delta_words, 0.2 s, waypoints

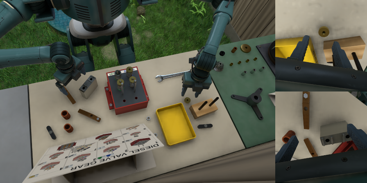R -233 769 404, -1 100 0, 53 1 85, 110. L 283 810 379, -2 98 -18, 100 0 -8, 52. Base. Camera 881, 5 90 43, 100 -5 0

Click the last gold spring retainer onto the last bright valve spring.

R up 1 tipaway 0 L right 5 down 12 near 6 tipaway 0
